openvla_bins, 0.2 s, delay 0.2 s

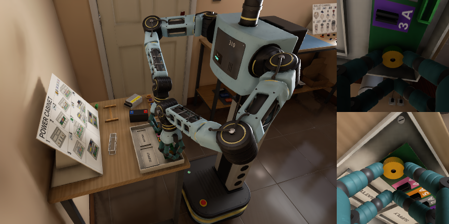R -48 74 993, -10 89 45, 94 24 -25, 19, tips 19 -17 131, 19 18 131, -19 6 128, -19 -7 127. L 19 181 867, 9 88 46, 87 -30 39, 18, tips 18 17 130, 19 -18 131, -19 -4 127, -19 7 127. Base. Camera 733, 2 -77 -64

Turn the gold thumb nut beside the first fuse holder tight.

126 125 132 127 196 184 10 128 127 128 128 128 128 128 128 128 128 128 128 123 127 129 126 196 183 8 128 129 129 128 125 129 128 125 129 128 130 129 128 128 128
